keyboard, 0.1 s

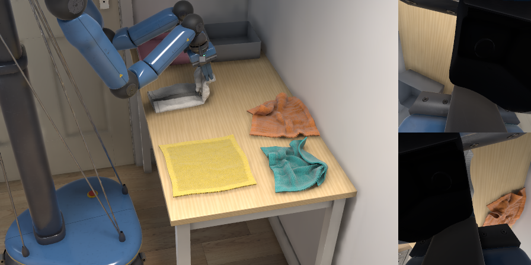R 31 977 1666, 24 96 10, 93 -26 27, 5. L -2 977 1773, 26 96 5, -92 26 -28, 4. Base. Camera 1093, 0 60 80, 100 0 0

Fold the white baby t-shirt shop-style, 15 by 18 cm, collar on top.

R> a9 r5 s3 l2 L> a8 r5 s2 l1
